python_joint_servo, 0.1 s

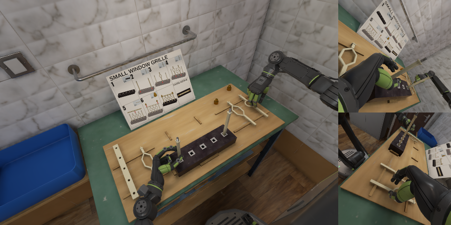R joints 54 46 -41 49 95 -102 -90, 480 -386 65, -16 1 -99, 0 100 1, 27, tips 15 26 124, 24 68 126, 6 67 125, -10 40 66, -21 39 60. L joints -3 43 -20 105 140 -27 -11, 427 129 124, 4 -100 3, -100 -3 3, 26, tips 15 -26 124, 23 -68 125, 6 -67 126, -10 -41 65, -22 -40 59. Torso joints 450. Base. Camera 132 265 731, 61 -27 -74, -49 -87 -10
right.servo_j([0.951, 0.803, -0.713, 0.858, 1.660, -1.772, -1.576])
right.gripper.move(0.027)
right.move_thumb(0.015, 0.026, 0.124)
right.move_index(0.024, 0.068, 0.126)
right.move_middle(0.006, 0.067, 0.125)
right.move_ring(-0.010, 0.040, 0.066)
right.move_little(-0.021, 0.039, 0.060)
left.servo_j([-0.055, 0.751, -0.356, 1.828, 2.449, -0.465, -0.191])
left.gripper.move(0.026)
left.move_thumb(0.015, -0.026, 0.124)
left.move_index(0.023, -0.068, 0.125)
left.move_middle(0.006, -0.067, 0.126)
left.move_ring(-0.010, -0.041, 0.065)
left.move_little(-0.022, -0.040, 0.059)
torso.move(0.450)
base.move(0.000, 0.000, 0.000)

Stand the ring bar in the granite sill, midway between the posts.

right.servo_j([0.951, 0.801, -0.716, 0.852, 1.656, -1.771, -1.579])
right.gripper.move(0.026)
right.move_thumb(0.015, 0.025, 0.124)
right.move_index(0.024, 0.067, 0.125)
right.move_ring(-0.010, 0.040, 0.065)
right.move_little(-0.022, 0.039, 0.059)
left.servo_j([-0.057, 0.753, -0.350, 1.825, 2.452, -0.472, -0.191])
left.gripper.move(0.027)
left.move_middle(0.006, -0.068, 0.126)
left.move_little(-0.022, -0.039, 0.060)
